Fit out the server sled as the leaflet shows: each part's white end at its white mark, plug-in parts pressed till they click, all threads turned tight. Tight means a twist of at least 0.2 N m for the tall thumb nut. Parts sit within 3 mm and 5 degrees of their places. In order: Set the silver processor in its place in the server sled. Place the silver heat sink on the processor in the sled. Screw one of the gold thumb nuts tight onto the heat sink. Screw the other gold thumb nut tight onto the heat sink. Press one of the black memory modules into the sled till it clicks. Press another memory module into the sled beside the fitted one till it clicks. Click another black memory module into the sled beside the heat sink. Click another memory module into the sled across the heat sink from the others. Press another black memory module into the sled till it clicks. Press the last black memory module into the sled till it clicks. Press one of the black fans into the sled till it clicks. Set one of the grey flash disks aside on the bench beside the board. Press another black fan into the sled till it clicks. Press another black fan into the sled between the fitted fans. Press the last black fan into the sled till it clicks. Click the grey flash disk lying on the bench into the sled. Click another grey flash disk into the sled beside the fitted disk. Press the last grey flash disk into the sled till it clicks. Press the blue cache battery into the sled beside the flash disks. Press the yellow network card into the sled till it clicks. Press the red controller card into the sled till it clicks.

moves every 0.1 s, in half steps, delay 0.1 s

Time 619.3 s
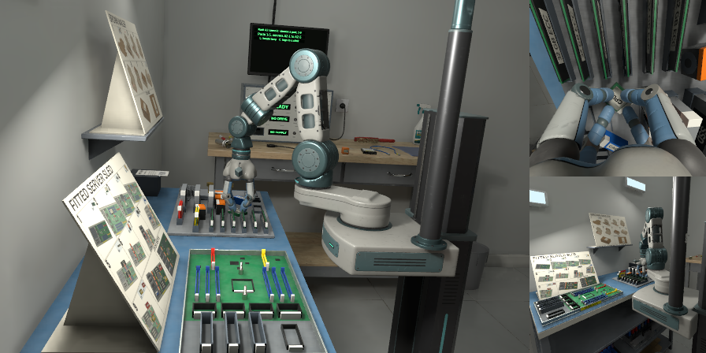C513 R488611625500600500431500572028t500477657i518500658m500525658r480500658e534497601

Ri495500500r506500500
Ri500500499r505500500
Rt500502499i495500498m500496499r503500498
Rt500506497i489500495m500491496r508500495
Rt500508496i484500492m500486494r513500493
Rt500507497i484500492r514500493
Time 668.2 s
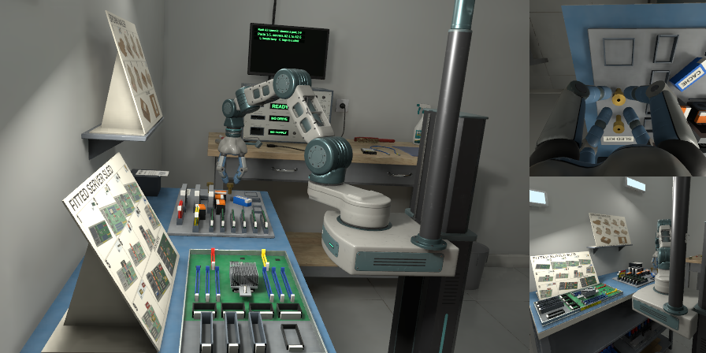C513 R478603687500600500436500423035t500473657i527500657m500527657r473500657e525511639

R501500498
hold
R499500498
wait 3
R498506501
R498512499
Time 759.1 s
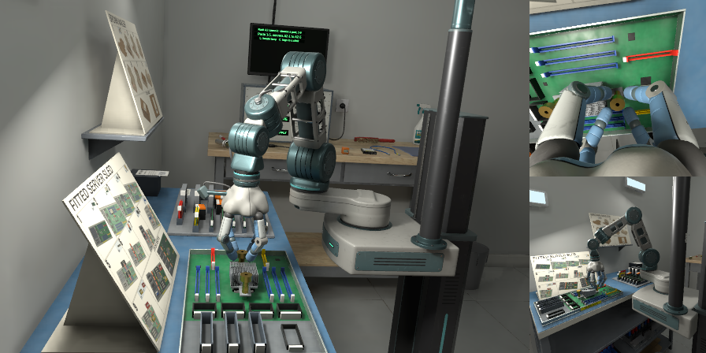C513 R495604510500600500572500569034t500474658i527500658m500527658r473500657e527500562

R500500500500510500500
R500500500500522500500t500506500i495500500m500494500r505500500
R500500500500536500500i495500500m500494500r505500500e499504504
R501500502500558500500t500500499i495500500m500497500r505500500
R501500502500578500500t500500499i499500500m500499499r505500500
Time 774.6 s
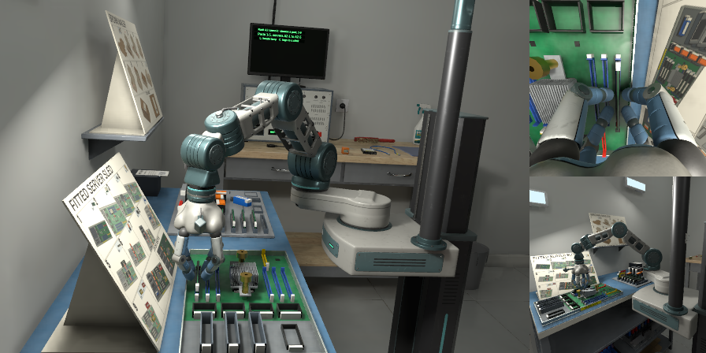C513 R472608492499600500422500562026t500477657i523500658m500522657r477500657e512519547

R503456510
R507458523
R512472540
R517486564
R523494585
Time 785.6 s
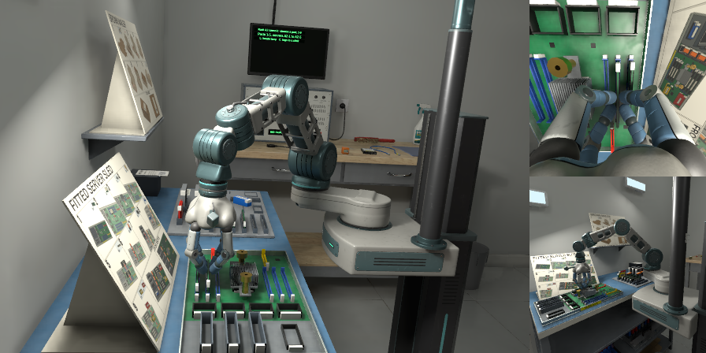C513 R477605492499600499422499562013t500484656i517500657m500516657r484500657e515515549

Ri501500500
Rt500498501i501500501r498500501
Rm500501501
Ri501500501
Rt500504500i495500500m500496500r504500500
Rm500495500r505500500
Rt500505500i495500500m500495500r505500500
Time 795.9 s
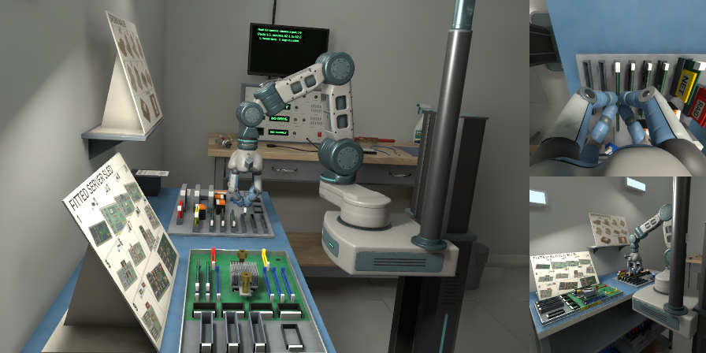C513 R493597592500600500423500564009t500487656i514500657m500514656r487500657e553497611

R489494414
R488500395
R489500384
R487500379
R486500377498498501500
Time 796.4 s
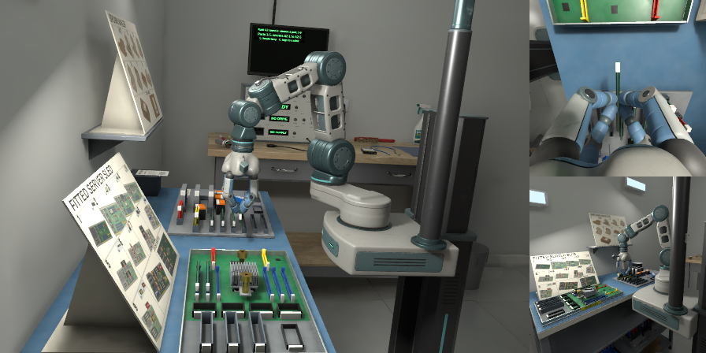C513 R490596564500600501423500564009t500487656i514500657m500514656r487500657e542498600

R486500377
R486500377e453520435
R486500377
R487500379
R486500377
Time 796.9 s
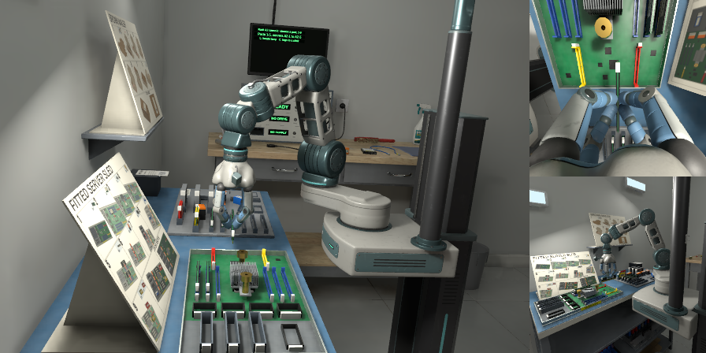C513 R486596531500600500423500564009t500487656i514500657m500514656r487500657e530503581

R486500377
R488502383
R488508389498498501500
R489522407e470538427
R491536428
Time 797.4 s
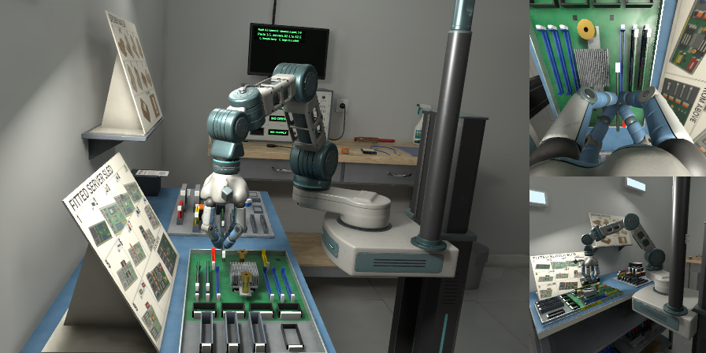C513 R483598500501600500422500563009t500487656i514500657m500514656r487500657e520510558

R495536454
R497528470
R498516486
R499504498
hold
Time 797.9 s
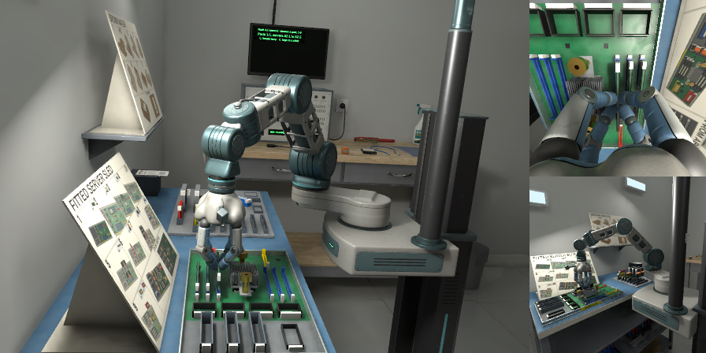C513 R483604493500600500422500563009t500487656i514500657m500514656r487500657e518515551

hold
R502502501501500504500
R502506501502500506500
R502510501
R500512500499500502500
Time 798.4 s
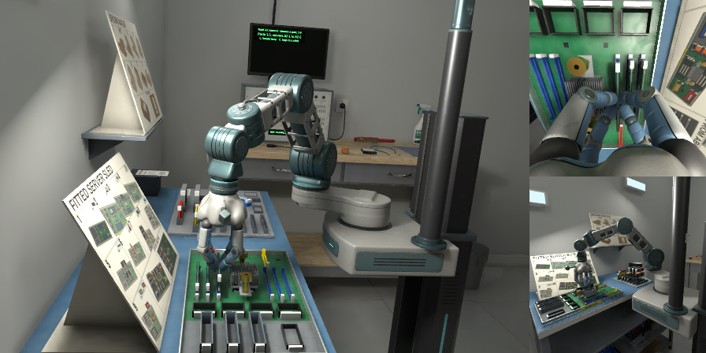C513 R483605493498600500422498563009t500487656i514500657m500514656r487500657e519514551

R501508502
hold
R500500500
R499502496
R499506498
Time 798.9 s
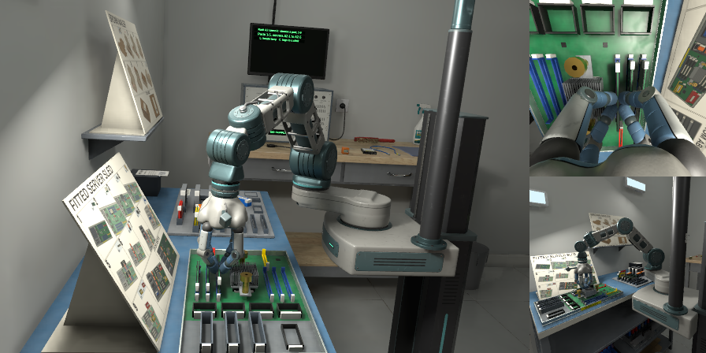C513 R483607493497600500422498563009t500487656i514500657m500514656r487500657e519515551

R500512500
R501514502
R500518500
R500518500
R500512500502500499500
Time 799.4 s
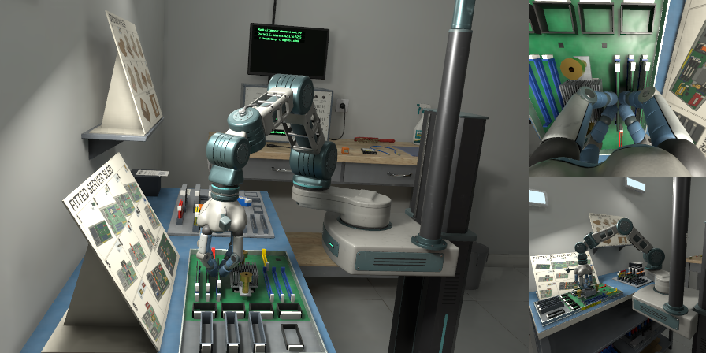C513 R483609493497600499422498563008t500487656i514500657m500514656r487500657e518515551

R502504499
R500500500
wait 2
Rt500505497i491500495m500491495r509500495
R500500500t500499500i499500500m500499500r499500500
Rt500498500i502500500m500502500r498500500
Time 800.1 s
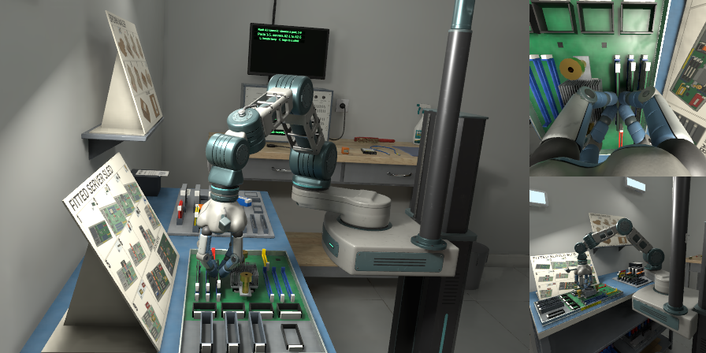C513 R483609493497600500422498563009t500486656i514500657m500514656r486500657e518515551

hold
R500498500
R500496500
R500492500
R500488500
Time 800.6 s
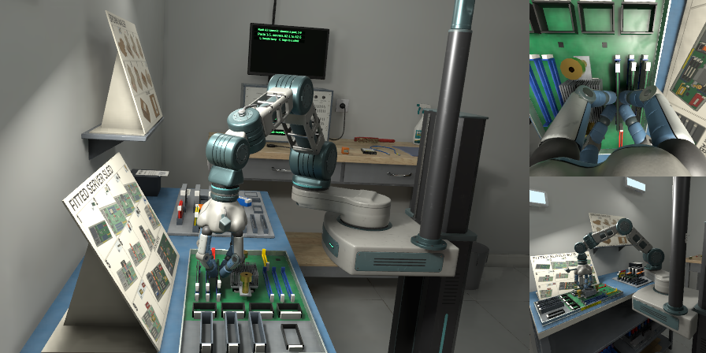C513 R483608493497600500422498563014t500484657i516500657m500517657r484500657e519515551

R500484500
R500482500m500499500
R500486500t500499500i501500500m500500501r499500500
R500492500t500498501m500501501
Rr498500501
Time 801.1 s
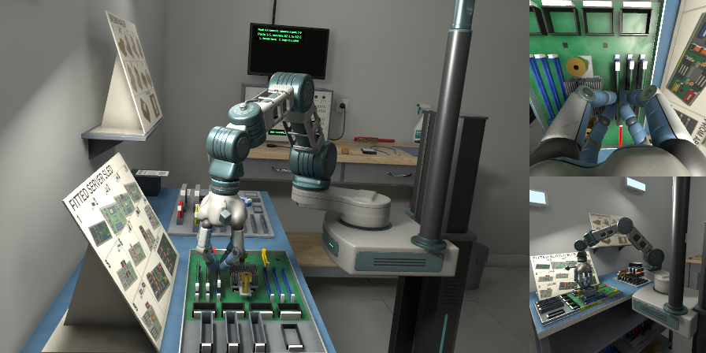C513 R483604493497600500422498563014t500484656i517500657m500517657r484500657e519514551

Ri501500501m500501500
Rm500501500
Rt500505500i496500500m500495500r505500500
Ri495500500m500496500
Rt500505500i495500500m500495500r505500500
Rt500505500i495500500m500495500r505500500
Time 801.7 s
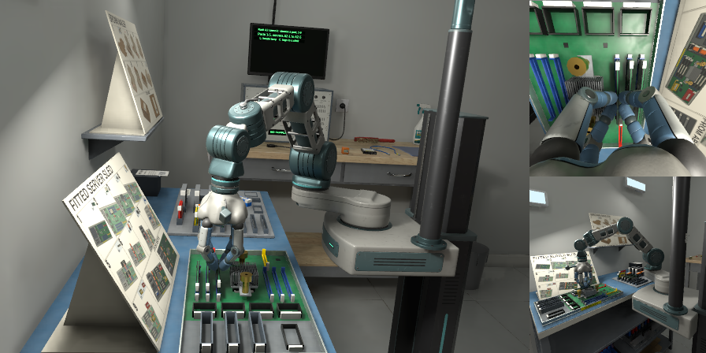C513 R483604493497600500422498563008t500487657i514500657m500514657r486500658e519514551

Rt500505500i495500500m500495500r505500500
Rt500505500i494500500m500495500r506500500
Rt500506499i493500499m500494499r507500499
Rt500505498i494500497m500494497r507500497
R501504502499500498500t500507497i491500496m500491496r509500496
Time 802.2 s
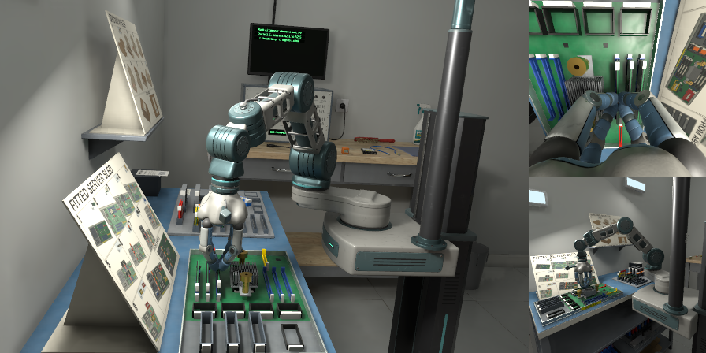C513 R483604493497600500422498563003t500490659i511500659m500511659r489500660e519514551

R501508502501500496500r510500495
R499516502500500494500i491500496
R498524501
R500532500t500512493i484500491m500483491r518500490
R502544499t500525483i465500474m500465474r536500473
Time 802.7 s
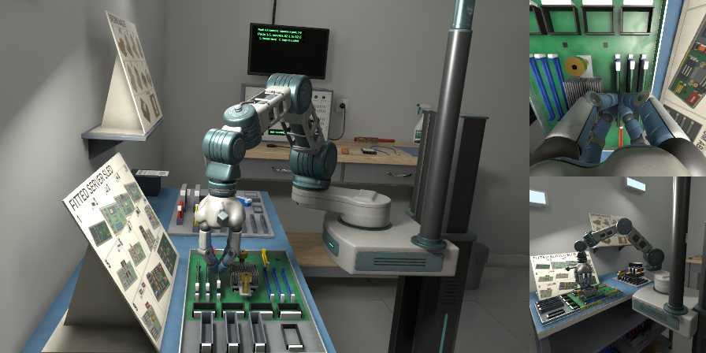C513 R483606493500600499422500563000t500491659i510500659m500510659r489500659e517515551

R502544499t500535472i452500454m500452454r549500453
R501540502t500537470i451500451m500451451r550500450
R501534502
R501522502
R501512502
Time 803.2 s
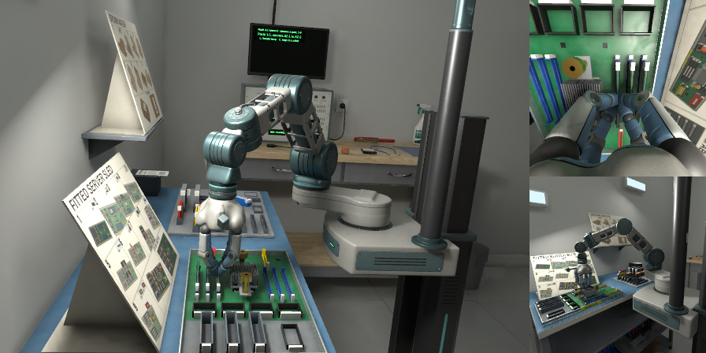C513 R483608493499600499422500563000t500491658i509500658m500509658r491500658e517515551

R502504501
R502500501
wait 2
Rt500533474i455500457m500455457r546500457
Rt500518486i472500478m500472478r528500478
Rt500499497i498500495m500498495r502500495
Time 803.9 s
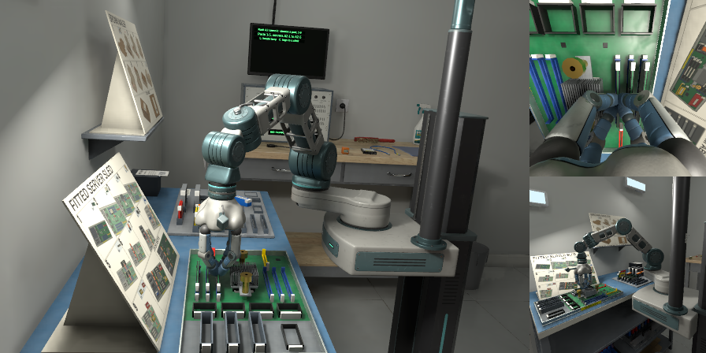C513 R483608493500600500422500563000t500491658i509500658m500509658r491500658e517515551

R502500501t500492499i508500499m500508499r492500499
Rt500492501
hold
hold
hold
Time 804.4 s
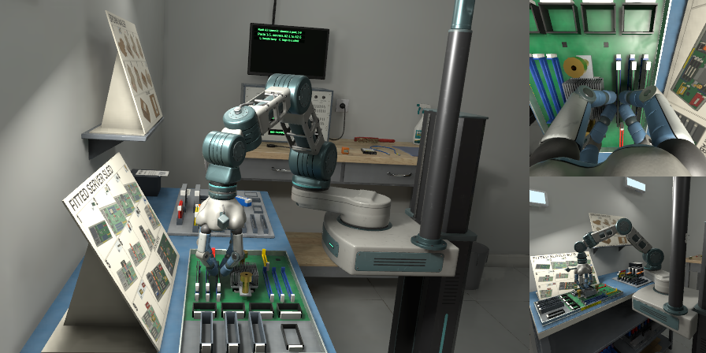C513 R483607493500600500422500563016t500482658i517500657m500517657r483500657e517515551

R500494500
R498484501
R498472509
R501458523
R503460545
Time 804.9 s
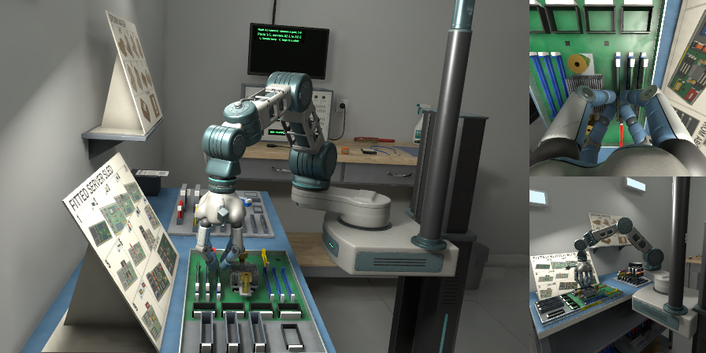C513 R483602495500600500422500563016t500482658i517500657m500517657r483500657e519512554

R503474568
R503488589
R503496608e526480582
R504500620
R506500625500502500500
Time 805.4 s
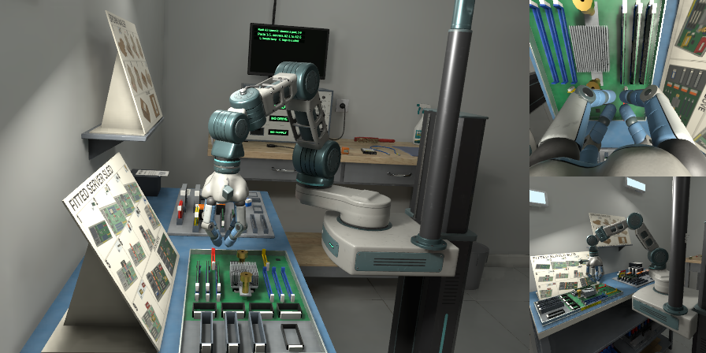C513 R484598520500600500422500563016t500482658i517500657m500517657r483500657e525506573

R503500624
R503500624
R504498626
R506498625
R506500625502502499500
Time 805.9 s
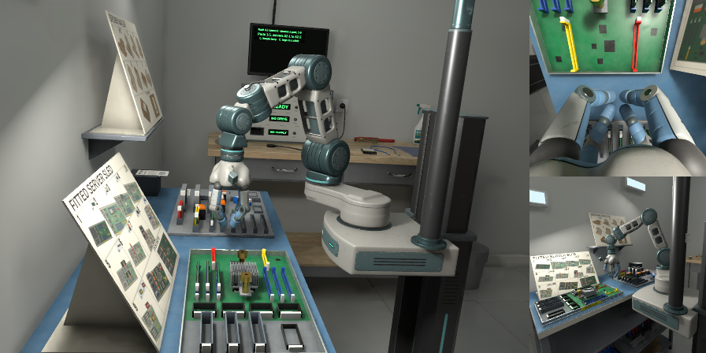C513 R485598554499600499423500563016t500482658i517500657m500517657r483500657e536500594

R504500626
R503500622
R504500618
R504510605
R503526589
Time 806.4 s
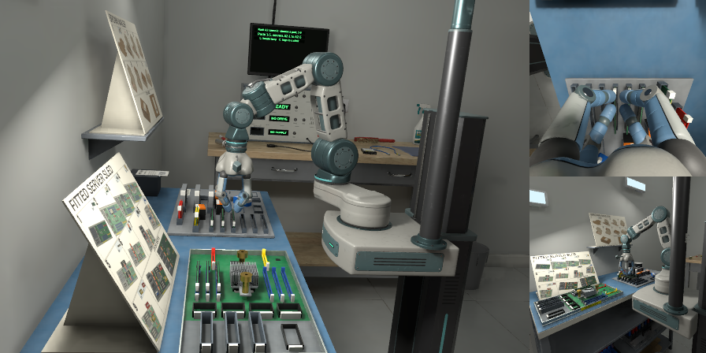C513 R485599586500600499423500564016t500482658i517500657m500517657r483500657e545498607

R502532564
R501530539502502499500
R500520521
R500510508
hold
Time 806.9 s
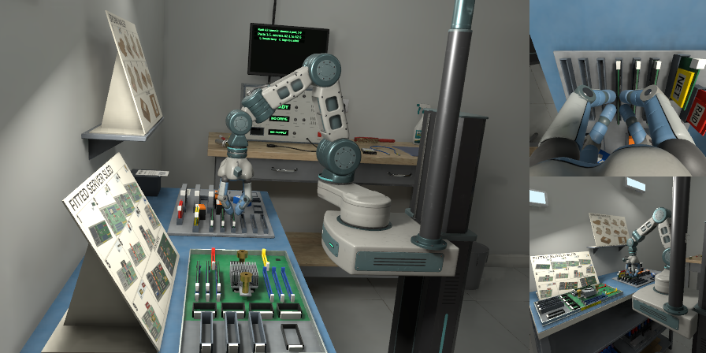C513 R486605596500600500424500565016t500482658i517500657m500517657r483500657e544499610

hold
hold
R498504499t500497500i504500500m500504500r496500500
R496510499e494512502
R496514499500498500500e492510500
R500516500
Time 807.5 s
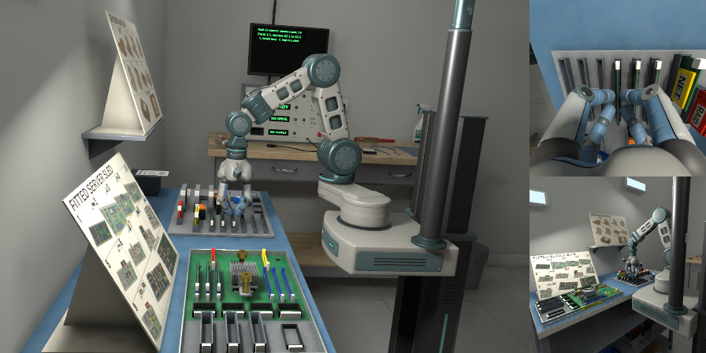C513 R485607596500600500424500564022t500480658i521500657m500520657r480500657e542500610

R498514499
R500510500
hold
hold
hold
